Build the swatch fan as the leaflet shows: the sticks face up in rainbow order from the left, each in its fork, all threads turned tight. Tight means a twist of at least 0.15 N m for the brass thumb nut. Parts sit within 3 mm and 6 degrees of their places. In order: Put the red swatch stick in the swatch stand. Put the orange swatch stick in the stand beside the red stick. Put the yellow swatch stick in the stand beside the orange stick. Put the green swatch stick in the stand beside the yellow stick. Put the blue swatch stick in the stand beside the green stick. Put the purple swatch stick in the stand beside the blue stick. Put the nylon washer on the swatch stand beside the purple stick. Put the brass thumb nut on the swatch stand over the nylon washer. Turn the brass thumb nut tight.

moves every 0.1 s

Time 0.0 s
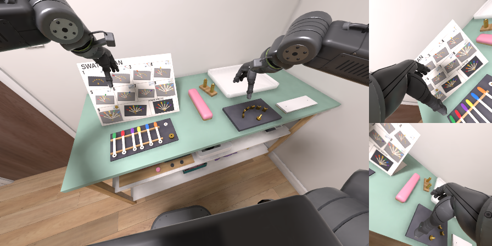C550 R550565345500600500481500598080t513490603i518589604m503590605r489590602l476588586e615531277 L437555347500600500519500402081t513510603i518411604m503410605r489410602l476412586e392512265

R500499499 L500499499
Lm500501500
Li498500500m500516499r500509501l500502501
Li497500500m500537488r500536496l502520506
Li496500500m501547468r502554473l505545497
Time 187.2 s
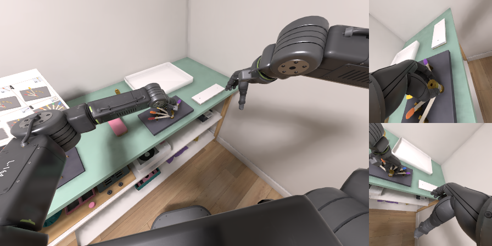C550 R539565331500600500481500598080t513490603i518589604m503590605r489590602l476588586e613528278 L481613361500600500470500405017t515477604i521447605m504447604r491465548l482466544e413564293

L499499499500518500500t500468485i497518492m500514493r500499499
L499499499500518500500t498468485
L499499499500516500500i496517493
L499499499500513500500
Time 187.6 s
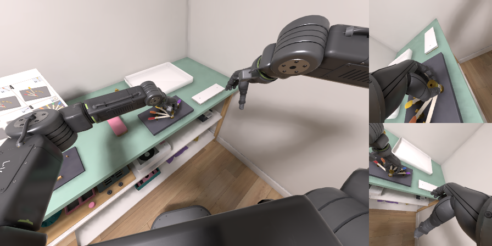C550 R539565331500600500481500598080t513490603i518589604m503590605r489590602l476588586e613528278 L481613361500600500450500413015t517476604i522449604m503447604r492464547l482465543e411563293

L498499500500509500500
L498499500500507500500t496470486m502515493
L498499500500506500500
L498499500500506500500t494470486
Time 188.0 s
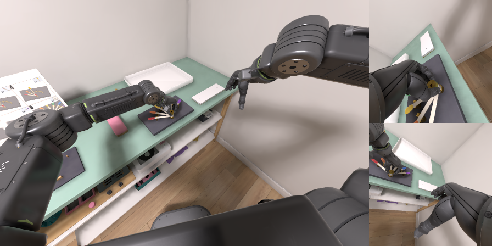C550 R539565331500600500481500598080t513490603i518589604m503590605r489590602l476588586e613528278 L481613361500600500440500420016t518476604i520448605m505447605r492464547l482465543e411563293

L498499499500508500500
L498499499500511500500t492469485m499514493
L498499499500513500500
L498499499500512499500
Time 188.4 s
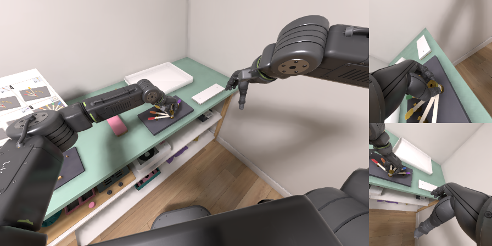C550 R539565331500600500481500598080t513490603i518589604m503590605r489590602l476588586e613528278 L481613361500600500432500427016t518476604i520448605m506447605r492464547l482465543e411563293

L498499499500510499500
L498499499500508500500t491469485i498515494
L499499499500498500500
hold
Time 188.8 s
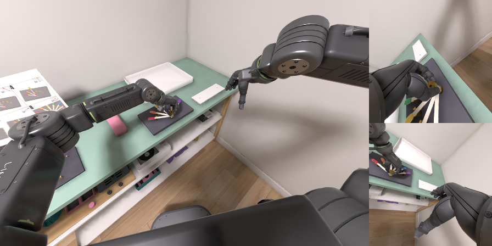C550 R539565331500600500481500598080t513490603i518589604m503590605r489590602l476588586e613528279 L482613360500600500426500433014t516475604i521452604m507446605r492464547l482465543e411564293

Lt492470485i497509496
hold
hold
L499500500500500500500
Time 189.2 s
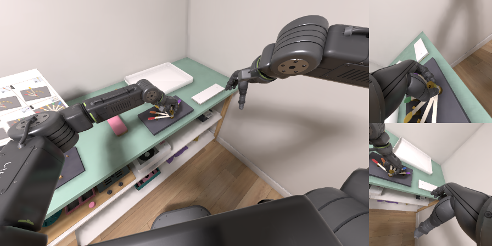C550 R539565332500600500481500598080t513490603i518589604m503590605r489590602l476588586e613528279 L482613360500600500429500430014t514475604i519452604m507446605r492464547l482465543e411564293

hold
Li499508497m497517492
hold
hold
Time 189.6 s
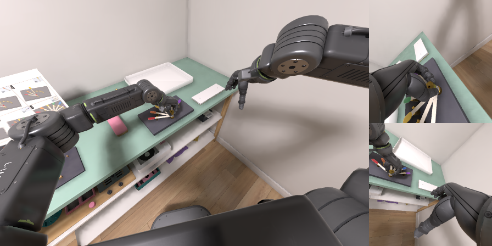C550 R539565332500600500481500598080t513490603i518589604m503590605r489590602l476588586e613528279 L483613360500600500429500430013t512475604i519454603m506446605r492464547l482465543e411564293

Lt497484495i499503499m500509497
Lt501500500i500499500m501500500
Lt500501500i500498500m501499500
Lt500501500i500498500m501498500
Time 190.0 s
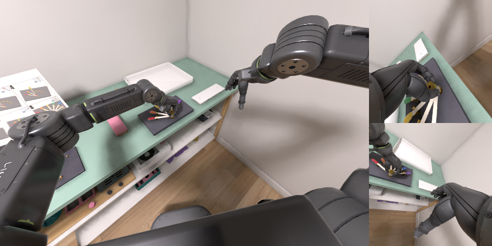C550 R539565332500600500481500598080t513490603i518589604m503590605r489590602l476588586e613528279 L482613360500600500428500430018t514478604i520451603m507444605r492464547l482465543e411564293

Lt499501499i500498500m500498500
Lt498501499i500497500m500497500
Lt498504500i500492501m499496500r500500502l500500501
Lt498504500i500490501r500501503l500502504
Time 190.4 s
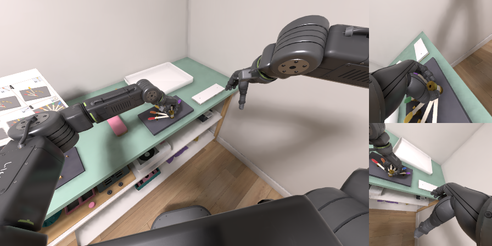C550 R539565331500600500481500598080t513490603i518589604m503590605r489590602l476588586e613528278 L482613360500600500428500430025t513481604i520445604m507441605r492464548l482465544e412564293

Li500491501m499498500r500502506l500501503
Lt499501500i500496501
Lt500499501r500500503l501501503
Lr500500502
